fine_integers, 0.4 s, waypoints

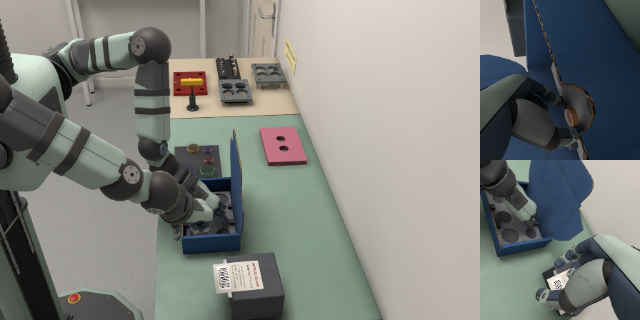R 487 -158 187, -20 5 -98, 67 73 -10, 22, tips 13 15 104, 13 63 105, 6 37 63, -9 34 55. L 516 60 29, 45 45 -77, -70 71 0, 17, tips 12 -19 104, 13 -59 105, 5 -38 53, -9 -36 47. Base. Camera 666 -789 878, -10 78 -61, 99 15 3
48700,-15791,18669,-10775,-27310,444,2234,1290,1490,10406,1306,6310,10492,573,3658,6254,-870,3356,5517,51552,5966,2902,-9455,22936,3348,1718,1247,-1866,10421,1314,-5926,10517,546,-3762,5266,-879,-3642,4675,0,0,0

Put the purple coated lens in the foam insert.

48700,-15802,18663,-10775,-27307,447,2220,1286,1487,10401,1306,6234,10523,574,3659,6265,-870,3357,5506,51299,6496,6892,-9552,23102,3345,1759,1264,-1860,10423,1365,-6030,10518,546,-3745,5798,-878,-3429,5197,-4,-28,-3
